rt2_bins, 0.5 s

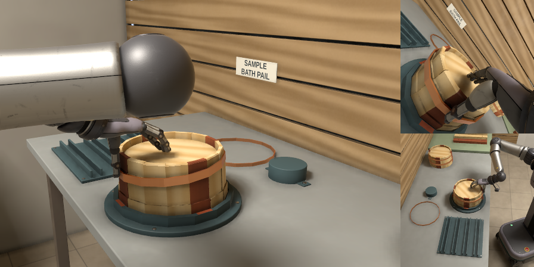R 479 -161 102, 33 -16 -93, 84 -41 36, 81, tips 13 -14 102, 17 88 105, 3 90 105, -10 90 102. Base. Camera -98 -646 380, 82 50 -29, 52 -86 0

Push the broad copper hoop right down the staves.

0 129 128 128 128 128 128 15 128 129 129 128 128 128 128 128 128 128 128 128 128 128 128
